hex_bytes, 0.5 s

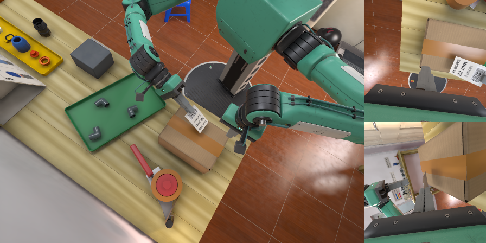R 94 597 280, 72 45 -53, -36 89 27, 0. L 224 582 195, 1 100 -1, -84 1 55, 0. Base. Camera 767, 11 92 36, 99 -12 0

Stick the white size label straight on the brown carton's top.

81C7A88AC80B76E7B8FF67FB8018017F780A7F5FFF800800800
